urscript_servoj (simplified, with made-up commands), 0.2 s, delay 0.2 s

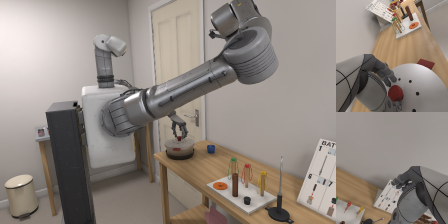R joints 102 68 -55 98 -94 97 -127, 568 -178 571, 0 0 -100, 100 0 0, 104, tips 9 -10 133, 25 112 135, 7 113 135, -11 113 131. L joints 37 91 -55 107 116 -40 -46, 534 456 136, 0 0 -100, -56 83 0, 43, tips 14 -21 134, 26 -80 135, 7 -80 135, -11 -44 71. Torso joints 826. Base. Camera -21 -924 643, 32 92 -22, 94 -34 -5
right: servoj([1.7869, 1.1866, -0.9575, 1.7134, -1.6400, 1.6938, -2.2170])
right: rq_move(0)
right: set_thumb([0.009, -0.010, 0.133])
right: set_index([0.025, 0.112, 0.135])
right: set_middle([0.007, 0.113, 0.135])
right: set_ring([-0.011, 0.113, 0.131])
left: servoj([0.6505, 1.5857, -0.9666, 1.8731, 2.0159, -0.6936, -0.8043])
left: rq_move(150)
left: set_thumb([0.014, -0.021, 0.134])
left: set_index([0.026, -0.080, 0.135])
left: set_middle([0.007, -0.080, 0.135])
left: set_ring([-0.011, -0.044, 0.071])
set_torso([0.826])
set_base([0.000, 0.000, 0.0000])

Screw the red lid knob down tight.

right: servoj([1.7873, 1.1870, -0.9572, 1.7151, -1.6397, 1.6944, -2.2159])
left: servoj([0.6486, 1.5892, -0.9741, 1.8839, 1.9956, -0.6776, -0.7861])
left: rq_move(176)
left: set_thumb([0.015, -0.028, 0.134])
left: set_index([0.026, -0.074, 0.135])
left: set_middle([0.007, -0.074, 0.135])
left: set_ring([-0.011, -0.043, 0.070])
